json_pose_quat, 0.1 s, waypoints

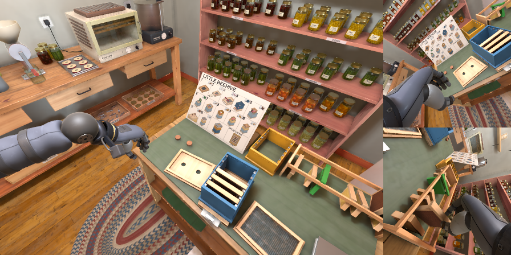R 300 -734 981, 30 -36 -88, 76 65 0, 4, tips 15 33 124, 15 61 126, 7 44 65, -9 41 58, -21 41 52. L 501 127 1099, 0 0 -100, -71 71 0, 24, tips 15 -27 124, 21 -66 125, 4 -66 125, -12 -67 122, -28 -68 109. Base. Camera 130 -11 1586, 69 -8 -72, -12 -99 0
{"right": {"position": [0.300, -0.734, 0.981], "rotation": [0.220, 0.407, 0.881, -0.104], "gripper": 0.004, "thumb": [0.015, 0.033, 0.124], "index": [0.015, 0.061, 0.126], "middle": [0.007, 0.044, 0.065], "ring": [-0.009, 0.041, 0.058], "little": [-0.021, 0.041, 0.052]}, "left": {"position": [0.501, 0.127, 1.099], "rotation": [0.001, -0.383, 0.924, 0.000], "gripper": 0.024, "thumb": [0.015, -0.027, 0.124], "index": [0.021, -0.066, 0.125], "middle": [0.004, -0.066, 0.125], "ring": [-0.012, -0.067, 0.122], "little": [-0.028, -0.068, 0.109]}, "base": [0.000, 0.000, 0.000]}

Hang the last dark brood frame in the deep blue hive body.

{"right": {"position": [0.305, -0.719, 1.036], "rotation": [0.205, 0.409, 0.884, -0.095], "gripper": 0.000, "thumb": [0.016, 0.047, 0.121], "index": [0.017, 0.049, 0.122], "middle": [0.007, 0.044, 0.063], "ring": [-0.010, 0.042, 0.056], "little": [-0.021, 0.041, 0.051]}, "left": {"position": [0.501, 0.128, 1.099], "rotation": [0.006, -0.382, 0.924, -0.004], "gripper": 0.023, "thumb": [0.015, -0.028, 0.124]}}
